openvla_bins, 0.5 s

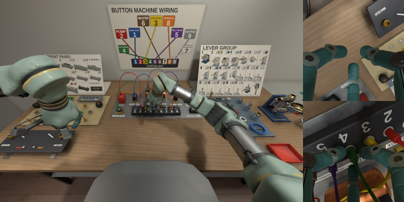R -3 32 697, -21 49 84, -60 -75 29, 24, tips 0 -21 147, 17 9 145, -18 10 146. L -309 106 399, -29 67 68, -96 -20 -21, 23, tips 0 20 146, 17 -10 147, -17 -10 146. Base. Head 0 42. Camera 549, 0 -74 -68

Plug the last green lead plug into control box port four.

129 111 110 128 128 128 50 128 128 128 129 130 129 128 128 128 128 128 128 128 128 128 42 128 128 128 128 128 128 128 128 128 128 128 128 128 128
